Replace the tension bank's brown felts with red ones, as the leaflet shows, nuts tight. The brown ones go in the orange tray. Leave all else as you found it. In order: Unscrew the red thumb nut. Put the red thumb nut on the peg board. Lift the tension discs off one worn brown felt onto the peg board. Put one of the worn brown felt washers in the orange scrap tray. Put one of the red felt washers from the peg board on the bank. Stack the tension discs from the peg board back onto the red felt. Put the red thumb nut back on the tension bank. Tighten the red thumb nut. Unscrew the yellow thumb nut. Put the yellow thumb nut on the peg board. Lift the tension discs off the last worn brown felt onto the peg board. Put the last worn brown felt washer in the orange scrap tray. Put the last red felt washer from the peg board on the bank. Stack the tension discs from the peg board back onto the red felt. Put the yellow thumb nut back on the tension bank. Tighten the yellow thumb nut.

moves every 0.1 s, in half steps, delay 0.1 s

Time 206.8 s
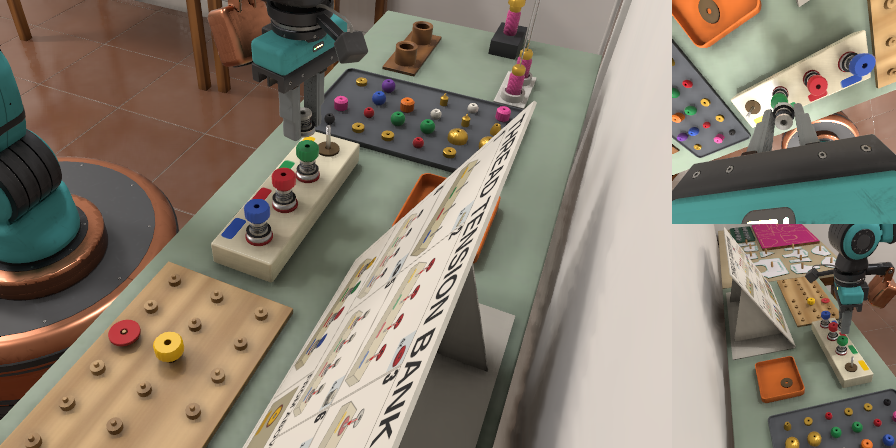C543 R491608404500600501436501423028

R435504373497526500500
R435504374497526500500
R437508378499526501500
R439518385499526501500
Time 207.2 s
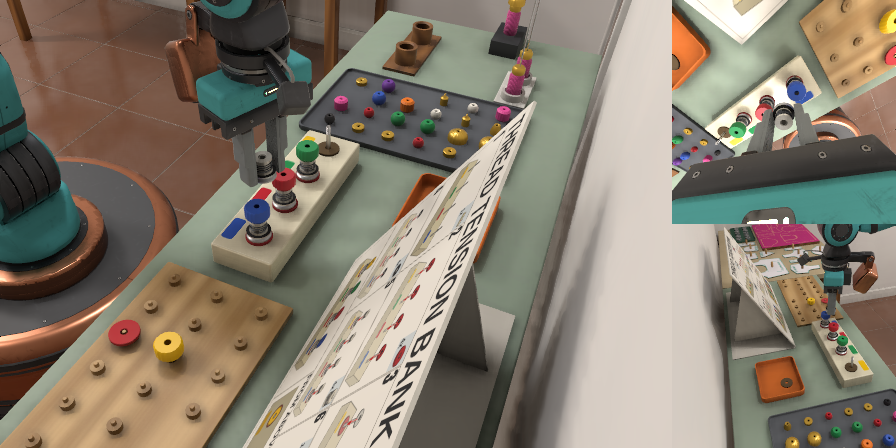C543 R480609380501600501424501435028

R448534400499522502500
R456546419497518500500
R471550448
R481546470497506501500
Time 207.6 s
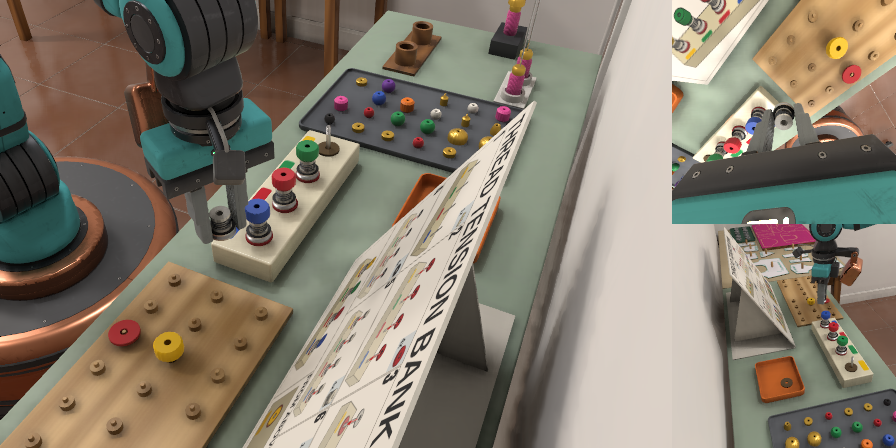C543 R472614365500600501417501444028

R493532488
R497518498500502500500
hold
R499502502
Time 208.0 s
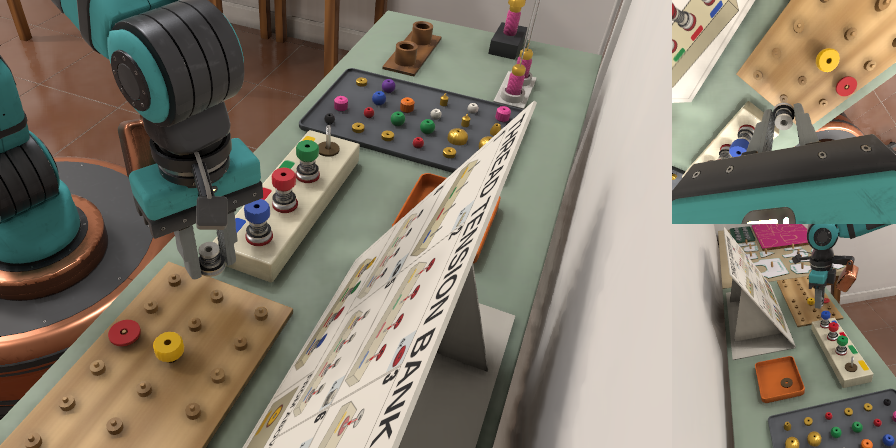C543 R470620361500600500416500446028

hold
hold
hold
R497514501
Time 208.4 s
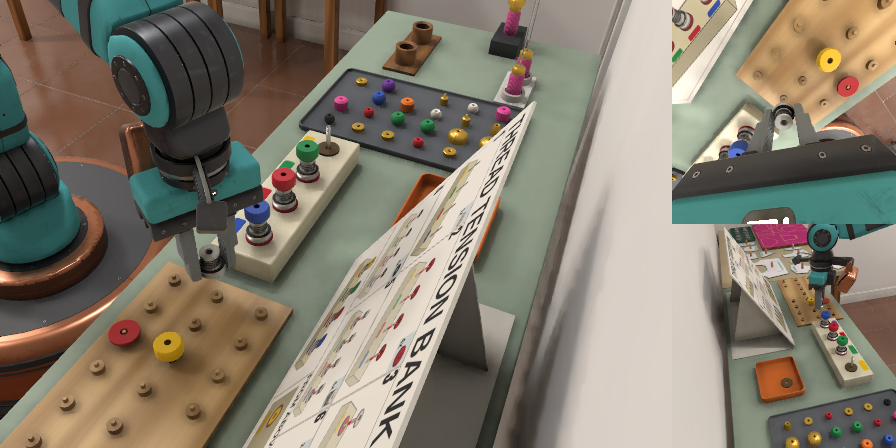C543 R470621361500600500415500447028

R497534501
R497550501
R499552502
R499540502
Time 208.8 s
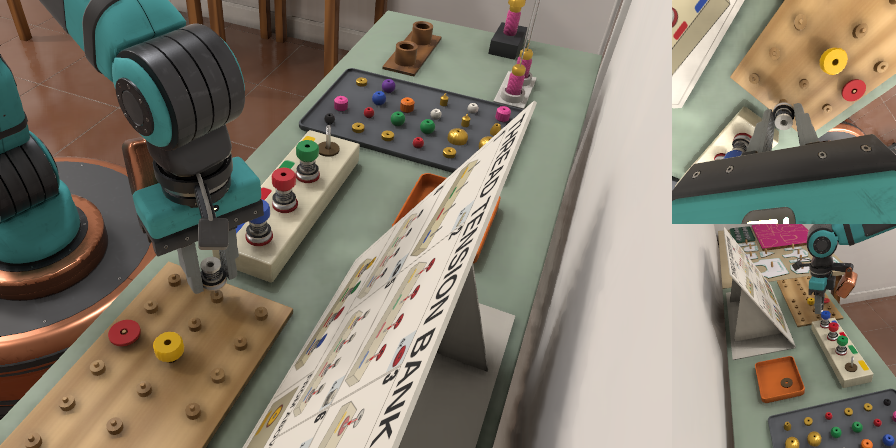C543 R470627361500600500415500447028

R499524502
hold
hold
hold
